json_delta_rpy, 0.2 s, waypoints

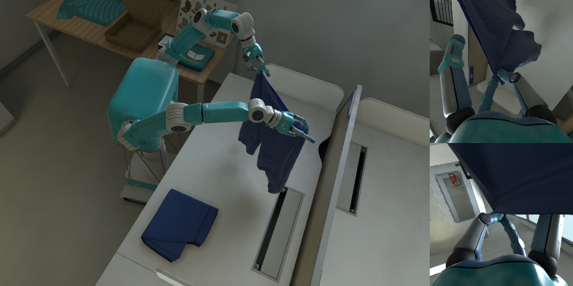R 755 -209 543, 94 6 -34, 26 52 81, 0, tips 0 -4 123, 75 0 121, 0 5 121, -83 0 119. L 543 60 544, 51 -27 -81, -70 -69 -21, 0, tips 0 -1 123, 76 0 121, 0 -9 127, -85 0 118. Base. Camera 490 -905 1392, -6 55 -84, 98 20 7

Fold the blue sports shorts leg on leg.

{"right": {"position": {"x": -1.2, "y": 2.2, "z": 1.2}, "rotation": {"roll": -0.2, "pitch": -0.1, "yaw": 0.0}, "thumb": {"thumb_x": 0.0, "thumb_y": 31.7, "thumb_z": -29.3}, "index": {"index_x": -0.1, "index_y": 0.0, "index_z": 0.0}, "middle": {"middle_x": 0.0, "middle_y": -36.6, "middle_z": -39.3}, "ring": {"ring_x": -1.7, "ring_y": 0.0, "ring_z": -1.5}}, "left": {"position": {"x": -1.9, "y": 2.3, "z": 1.7}, "rotation": {"roll": -0.1, "pitch": -0.1, "yaw": 0.0}, "thumb": {"thumb_x": 0.0, "thumb_y": -31.3, "thumb_z": -30.3}, "middle": {"middle_x": 0.0, "middle_y": 46.2, "middle_z": -52.7}, "ring": {"ring_x": -0.2, "ring_y": 0.0, "ring_z": 0.0}}, "base": {"forward": 0.1, "left": -3.5, "turn_left": 4.1}}
